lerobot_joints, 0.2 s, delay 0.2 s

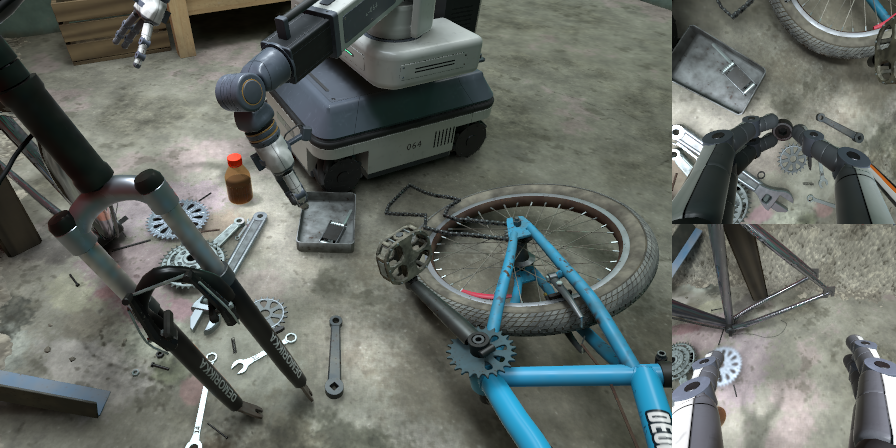R joints -6 91 9 0 -51 88, 634 -111 358, 64 6 -76, 12 -99 2, 126, tips 0 -75 145, 12 74 147, -12 74 147. L joints 29 81 98 -18 -92 -119, 420 458 222, -32 18 -93, 5 98 17, 13, tips 0 17 145, 12 -14 146, -12 -14 146. Torso joints 25. Camera 681 1176 821, -32 -68 -66, -90 43 0
{"right_j1.pos": -5.8, "right_j2.pos": 91.3, "right_j3.pos": 9.4, "right_j4.pos": 0.0, "right_j5.pos": -51.1, "right_j6.pos": 88.2, "right_grip.pos": 100, "right_thumb_x.pos": 0.0, "right_thumb_y.pos": -75.4, "right_thumb_z.pos": 145.4, "right_index_x.pos": 11.5, "right_index_y.pos": 74.0, "right_index_z.pos": 146.8, "right_middle_x.pos": -11.5, "right_middle_y.pos": 74.0, "right_middle_z.pos": 146.7, "left_j1.pos": 28.7, "left_j2.pos": 80.5, "left_j3.pos": 98.4, "left_j4.pos": -18.0, "left_j5.pos": -92.4, "left_j6.pos": -118.5, "left_grip.pos": 11, "left_thumb_x.pos": 0.0, "left_thumb_y.pos": 16.6, "left_thumb_z.pos": 145.1, "left_index_x.pos": 11.5, "left_index_y.pos": -14.1, "left_index_z.pos": 146.3, "left_middle_x.pos": -11.5, "left_middle_y.pos": -13.9, "left_middle_z.pos": 146.1, "t1.pos": 25.2}

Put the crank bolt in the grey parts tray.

{"right_j1.pos": -5.7, "right_j2.pos": 91.3, "right_j3.pos": 9.3, "right_j4.pos": 0.0, "right_j5.pos": -51.1, "right_j6.pos": 88.2, "right_grip.pos": 100, "right_thumb_x.pos": 0.0, "right_thumb_y.pos": -75.2, "right_thumb_z.pos": 145.5, "right_index_x.pos": 11.5, "right_index_y.pos": 73.9, "right_index_z.pos": 147.0, "right_middle_x.pos": -11.5, "right_middle_y.pos": 74.0, "right_middle_z.pos": 146.2, "left_j1.pos": 19.2, "left_j2.pos": 72.8, "left_j3.pos": 70.1, "left_j4.pos": -17.8, "left_j5.pos": -96.7, "left_j6.pos": -126.3, "left_grip.pos": 0, "left_thumb_x.pos": 0.0, "left_thumb_y.pos": 4.5, "left_thumb_z.pos": 139.7, "left_index_x.pos": 11.5, "left_index_y.pos": -3.2, "left_index_z.pos": 141.8, "left_middle_x.pos": -11.5, "left_middle_y.pos": -6.1, "left_middle_z.pos": 142.6, "t1.pos": 25.2}
